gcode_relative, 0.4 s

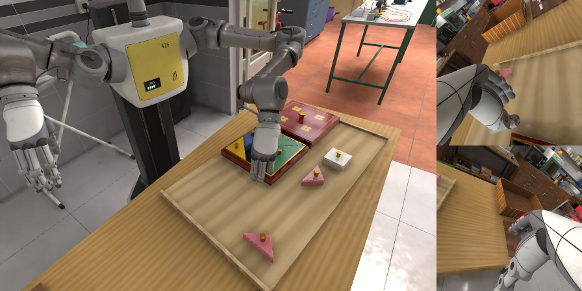R 414 -456 242, 0 0 -100, 93 -37 0, 104, tips 9 -10 133, 25 112 135, 6 113 135, -11 113 131. L 660 -32 90, -1 0 -100, -59 81 1, 31, tips 15 -27 134, 25 -74 136, 7 -74 135, -11 -43 71. Camera 976 -447 609, -59 50 -63, 67 74 -5

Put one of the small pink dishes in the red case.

T1 G91 G1 X-0.1 Y-0.3 Z-0.1
T2 G91 G1 X67.8 Y-68.9 Z0.3 A0.2 B0.1 C7.2 S31.0
